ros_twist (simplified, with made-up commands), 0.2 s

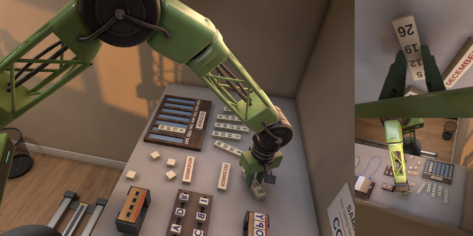R 948 -186 18, 0 0 -100, -100 1 0, 26. Base. Camera 573 -590 702, 22 74 -64, 96 -29 0

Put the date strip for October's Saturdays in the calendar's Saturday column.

twist: {linear: {x: -0.035, y: 0.043, z: 0.093}, angular: {x: 0.02, y: -0.02, z: -0.34}}
gripper: {position: 0.015}
cmd_vel: {linear: {x: 0.000, y: 0.000}, angular: {z: 0.00}}
